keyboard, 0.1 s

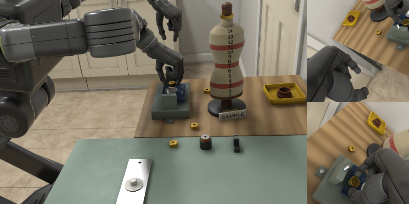R 12 459 958, -1 100 -1, 100 1 -9, 13, tips 14 27 124, 16 66 126, 6 44 70, -10 40 62, -22 40 55. L 20 380 1169, 0 100 0, -80 0 60, 18, tips 15 -24 125, 16 -70 126, 6 -44 74, -10 -41 66, -22 -39 60. Base. Camera 518, -5 48 88, 99 10 0

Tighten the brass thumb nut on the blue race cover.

R> q11 L> x1
